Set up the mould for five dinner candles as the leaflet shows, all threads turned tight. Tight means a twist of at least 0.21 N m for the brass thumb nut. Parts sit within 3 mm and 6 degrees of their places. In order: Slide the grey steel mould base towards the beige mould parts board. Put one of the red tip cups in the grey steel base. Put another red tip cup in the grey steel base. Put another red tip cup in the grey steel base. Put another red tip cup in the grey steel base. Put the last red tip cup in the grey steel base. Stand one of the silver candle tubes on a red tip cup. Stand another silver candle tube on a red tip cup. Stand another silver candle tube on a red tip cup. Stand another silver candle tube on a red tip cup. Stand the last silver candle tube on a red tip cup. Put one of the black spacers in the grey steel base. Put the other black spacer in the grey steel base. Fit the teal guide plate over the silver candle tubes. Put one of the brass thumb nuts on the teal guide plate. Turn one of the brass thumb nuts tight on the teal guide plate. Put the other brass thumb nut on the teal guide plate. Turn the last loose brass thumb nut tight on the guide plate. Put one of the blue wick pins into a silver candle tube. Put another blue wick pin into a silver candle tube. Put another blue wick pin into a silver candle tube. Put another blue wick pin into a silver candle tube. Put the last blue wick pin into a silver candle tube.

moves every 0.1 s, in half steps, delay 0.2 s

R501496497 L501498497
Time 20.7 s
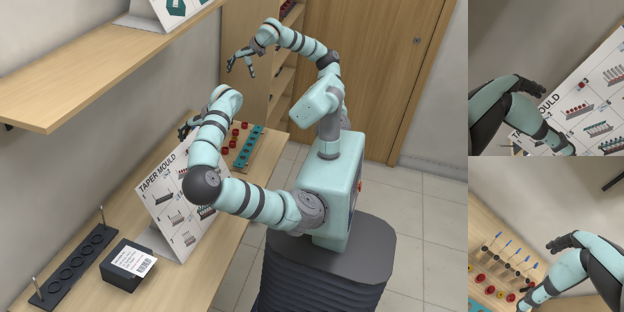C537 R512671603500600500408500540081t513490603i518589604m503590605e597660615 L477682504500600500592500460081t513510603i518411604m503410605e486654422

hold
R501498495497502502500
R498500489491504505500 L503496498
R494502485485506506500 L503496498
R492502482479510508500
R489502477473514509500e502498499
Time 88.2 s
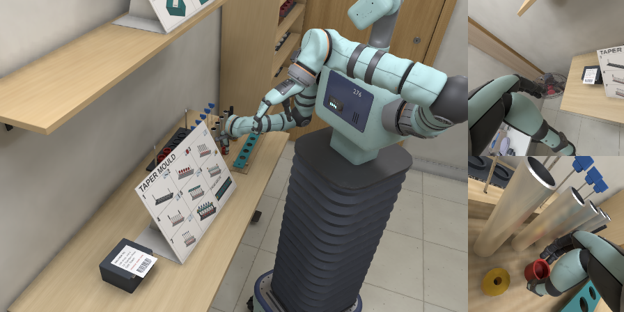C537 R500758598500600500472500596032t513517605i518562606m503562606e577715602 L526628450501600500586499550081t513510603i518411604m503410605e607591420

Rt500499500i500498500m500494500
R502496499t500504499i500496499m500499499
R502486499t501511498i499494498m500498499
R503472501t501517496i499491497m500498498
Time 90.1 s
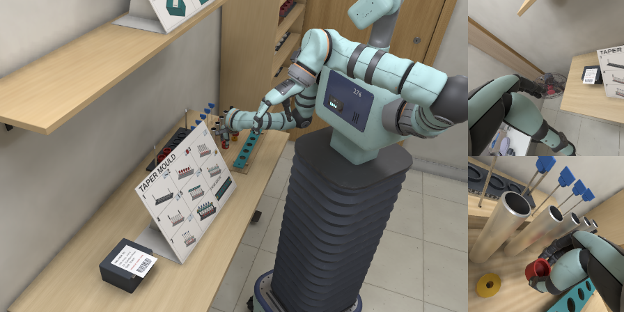C537 R500748598500600501470499595026t513519604i519557605m503557605e577716600 L526628450501600500586499550081t513510603i518411604m503410605e607591420

R494408510500472500500e488498512
R489402516500472500500e476498510
R480400521500476500500e458502495
R466406529e435504476
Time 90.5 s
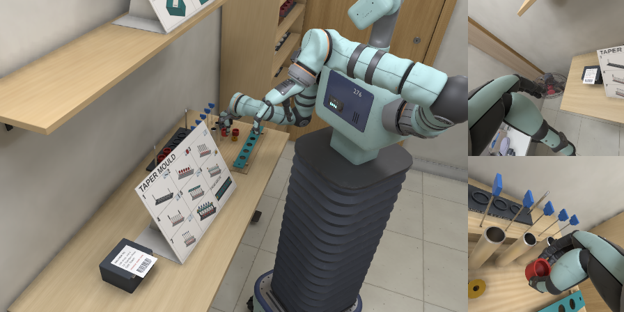C537 R499729600499600500452500588026t513519604i519557605m503557605e575715602 L526628450500600500586500550081t513510603i518411604m503410605e607591420

R451420538500498500500
R434446541498510501500
R420474538501520502500
R412502528501528502500e418474511
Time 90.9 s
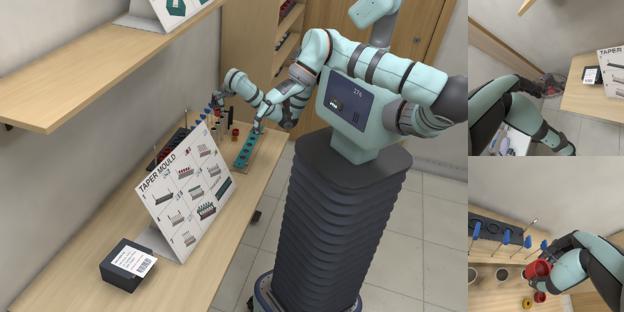C537 R488713608500600499449501586026t513519604i519557605m503557605e557715596 L526628450500600500586500550081t513510603i518411604m503410605e607591420

R408526517501530502500
R411542506501526502500
R417554493501518502500
R423562483e455470522
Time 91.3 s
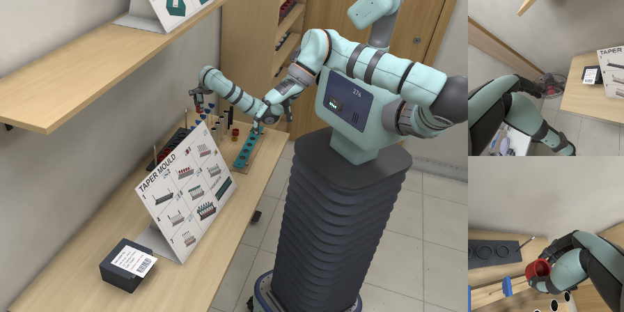C537 R467718612500600499468501595026t513519604i519557605m503557605e541709597 L526628450500600500586500550081t513510603i518411604m503410605e608591420

R429568477500502504500e459470522
R437576476e461472509
R445580474e460474495
R458580476e465478488
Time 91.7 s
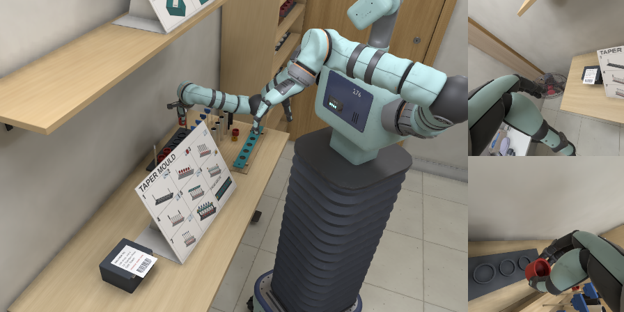C537 R449736606500600500471500596026t513519604i519557605m503557605e530702600 L526628450500600500586500550081t513510603i518411604m503410605e608591420

R471578478e471482482
R485564486
R495548496
R502524499
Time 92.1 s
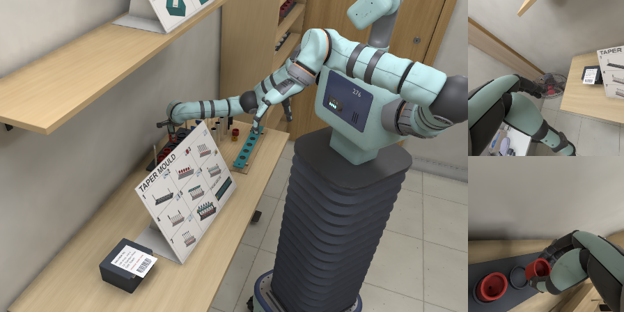C537 R443750602499600500471500596026t513519604i519557605m503557605e524698596 L525628450501600500586500550081t513510603i518411604m503410605e608591420

R503504501
hold
hold
R503498498
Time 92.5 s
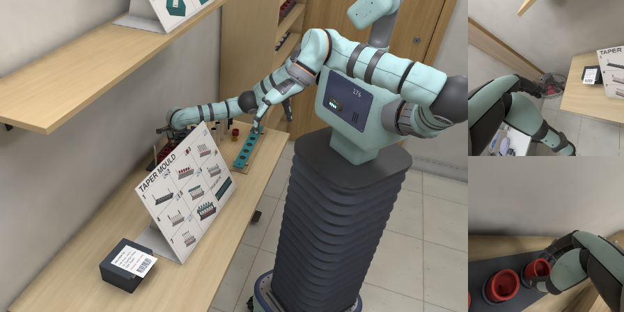C537 R443754602498600499471500596026t513519604i519557605m503557605e523698596 L526628451500600500586500550081t513510603i518411604m503410605e608591420

hold
R504502500499500498500
R504506500
R502506499
R502504499
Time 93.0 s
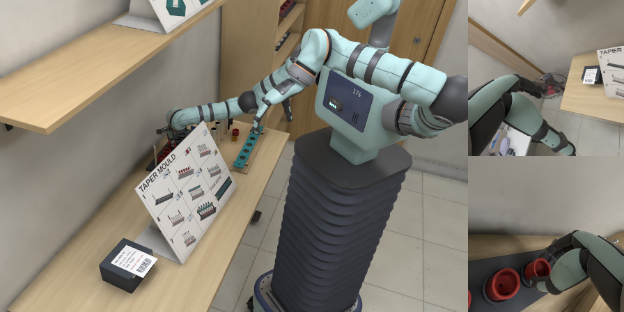C537 R443755602499600499471501596026t513519604i519557605m503557605e523698595 L526628450501600500586499550081t513510603i518411604m503410605e608591420

R503504501
R504502500
R503500498
hold
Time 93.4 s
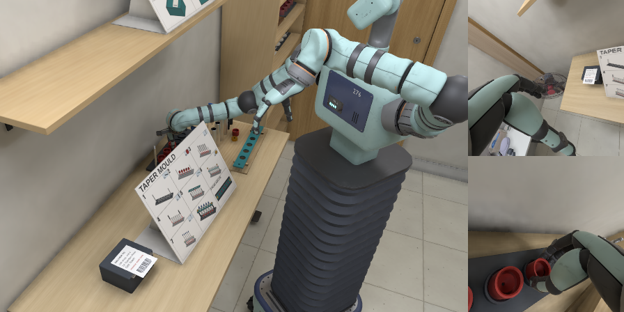C537 R443757602499600499471501596026t513519604i519557605m503557605e523697595 L526628450501600500586500550081t513510603i518411604m503410605e608591420

R503498501
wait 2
Rt501508499i499494499m501497500
Rt500499500i500499500m500499500
Ri500501500m500501500
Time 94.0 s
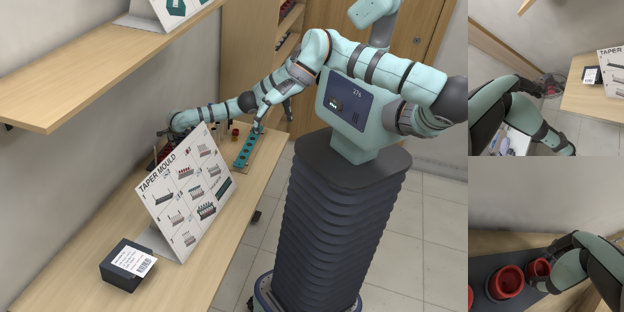C537 R443757602499600499471501596028t513518605i519558606m503558606e523697595 L526628450501600500586499550081t513510603i518411604m503410605e608591420

Rt500499500i500502500m500502500
Rt500499500i500502500m500503500
Rt500498500i500503500m500503500
Rt500495500i500506500m500506500
Rt500497500
Ri499503500
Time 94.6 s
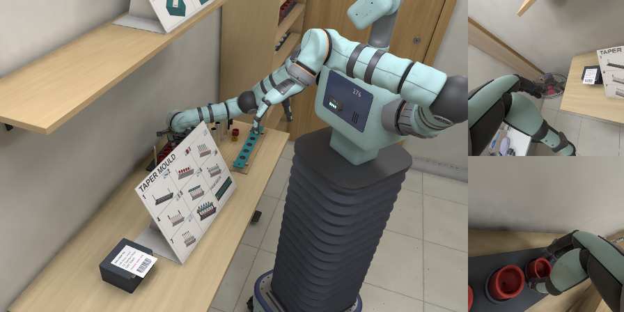C537 R443757602499600499471501596032t513516605i519561606m503561606e523697595 L526628450501600500586499550081t513510603i518411604m503410605e608591420

hold
hold
R502496499
R502486499t500499500i500501500m500501500
R502468499
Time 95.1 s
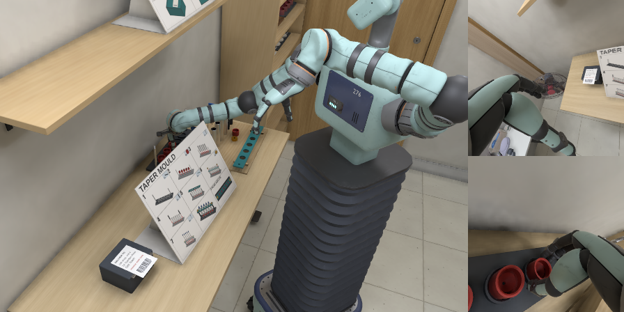C537 R443757602499600499471501596039t512514605i518565606m503565606e523697595 L526628450501600500586500550081t513510603i518411604m503410605e608591420

R504446507
R506426522
R509418543500498500500e513498539
R515420565498494501500e517494553
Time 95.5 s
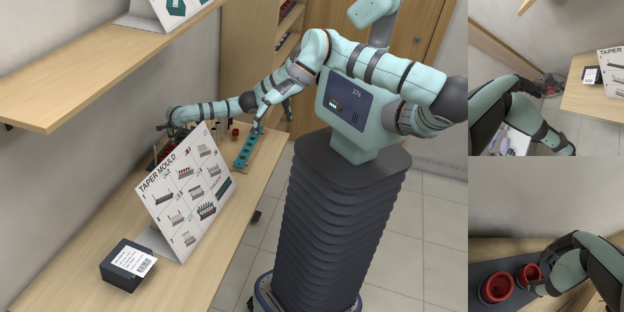C537 R443747604499600499471501596040t512513605i518566606m503566606e524698598 L526628450501600500586499550081t513510603i518411604m503410605e608591420

R520428581497490499500e522490561
R526436587496484498500
R530446591495480496500
R537456594495478496500
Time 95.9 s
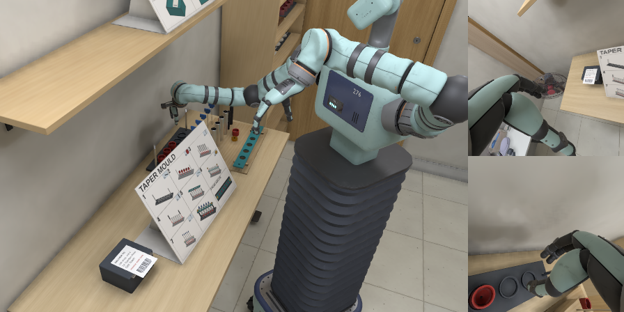C537 R447731621500600496463503593041t512513605i518566606m503566606e530696611 L526628451501600500586499550081t513510603i518411604m503410605e608591420

R546466594495478496500
R555478590494480497500
R564494585494480497500e567480567
R573508578495480496500
